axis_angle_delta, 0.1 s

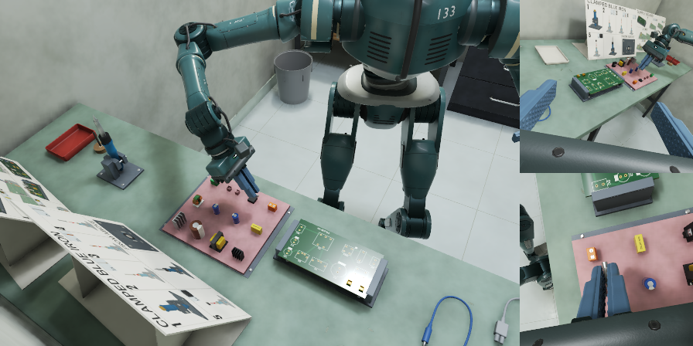R 428 -324 869, 16 46 -87, 94 -34 -1, 5. L 424 218 1039, 37 -90 -24, -91 -40 10, 110. Base. Camera 970 -136 1562, -64 -19 -74, -20 98 -8

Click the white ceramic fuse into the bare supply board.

right position: 3.2 4.3 0.2; rotation: 0.27 -0.87 0.41 0.1; gripper: 0.0
left position: 0.0 0.0 0.0
base: 0.0 0.0 0.0
